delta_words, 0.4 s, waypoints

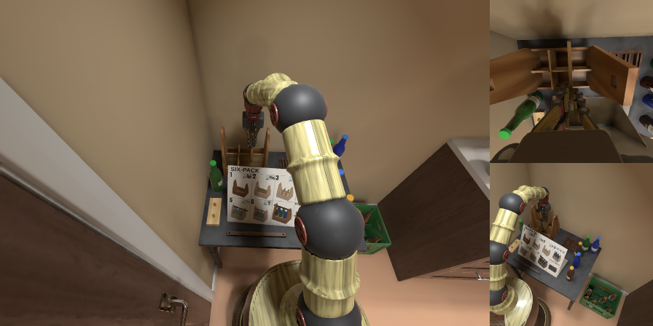R 37 762 699, 0 100 0, 100 0 -2, 5. Base. Camera 1764, 0 80 60, 100 0 0

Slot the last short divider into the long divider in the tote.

R down 6 ccw 1 close 5 B501500500
